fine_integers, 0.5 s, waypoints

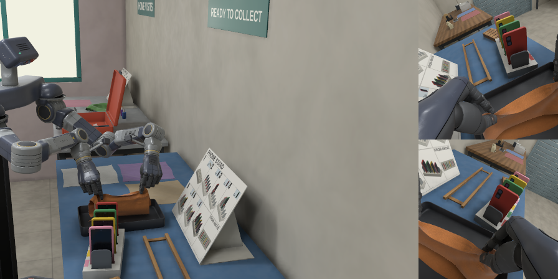R 468 -137 113, 23 15 -96, 51 -86 -1, 0, tips 15 38 125, 17 51 126, 6 45 63, -10 43 56, -22 42 51. L 602 -57 120, -24 -13 -96, -51 86 1, 0, tips 15 -37 125, 17 -51 126, 7 -45 62, -10 -43 56, -22 -41 51. Base. Camera 1176 -1644 820, -19 94 -28, 98 21 4
46792,-13686,11293,-29186,-8024,-4078,0,1474,3812,12507,1686,5109,12555,618,4488,6261,-1034,4317,5601,-2201,4195,5096,60224,-5693,12030,7595,-27683,857,0,1462,-3707,12525,1683,-5141,12564,659,-4485,6244,-1000,-4282,5603,-2173,-4148,5100,0,0,0

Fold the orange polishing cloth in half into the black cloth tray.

45120,-10817,14790,-29270,-8056,-4068,0,1951,7545,10530,2356,1639,10461,618,4438,6296,-1073,4258,5560,-2136,4104,5126,58462,-2873,15871,7605,-27690,1065,0,1961,-7517,10593,2393,-1561,10404,659,-4486,6283,-1029,-4236,5628,-2136,-4148,5100,2,5,1
